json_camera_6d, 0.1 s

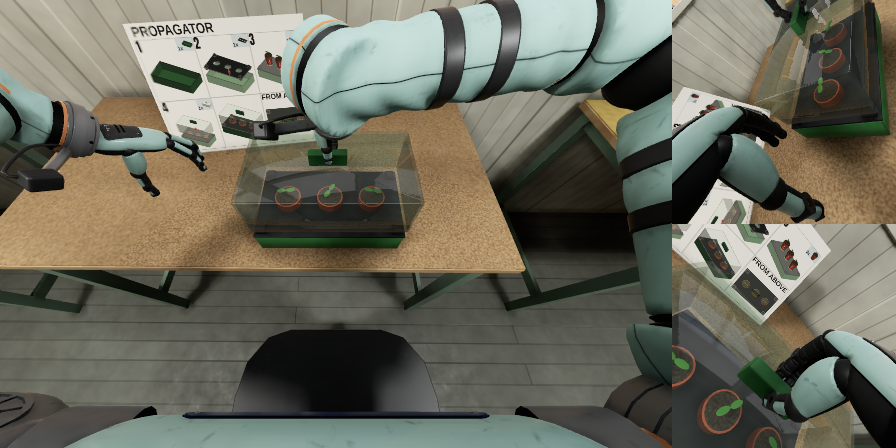R -13 -124 398, 0 49 87, 0 -87 49, 11, tips 12 27 104, 17 50 105, 3 50 105. L -277 -82 392, 0 49 87, -71 61 -34, 72, tips 13 3 104, 18 -82 105, 4 -82 105. Base. Head 0 50. Camera 494, 0 -49 -87
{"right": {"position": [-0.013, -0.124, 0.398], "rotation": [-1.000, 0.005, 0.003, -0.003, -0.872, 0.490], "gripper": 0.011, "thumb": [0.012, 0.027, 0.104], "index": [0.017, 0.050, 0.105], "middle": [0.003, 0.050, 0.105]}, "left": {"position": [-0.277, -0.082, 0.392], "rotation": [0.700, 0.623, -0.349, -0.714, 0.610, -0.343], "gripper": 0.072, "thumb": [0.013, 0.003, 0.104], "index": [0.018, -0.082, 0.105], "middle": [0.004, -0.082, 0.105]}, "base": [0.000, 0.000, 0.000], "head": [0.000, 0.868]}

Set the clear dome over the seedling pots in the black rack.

{"right": {"position": [-0.012, -0.119, 0.406], "rotation": [-1.000, -0.003, -0.011, -0.003, -0.875, 0.483], "gripper": 0.000, "thumb": [0.013, 0.046, 0.097], "index": [0.017, 0.037, 0.100], "middle": [0.003, 0.043, 0.102]}, "left": {"position": [-0.277, -0.082, 0.392], "rotation": [0.700, 0.622, -0.350, -0.714, 0.611, -0.342], "gripper": 0.073, "thumb": [0.013, 0.003, 0.104], "index": [0.018, -0.082, 0.105], "middle": [0.003, -0.082, 0.105]}, "base": [0.000, 0.000, 0.000], "head": [0.000, 0.869]}
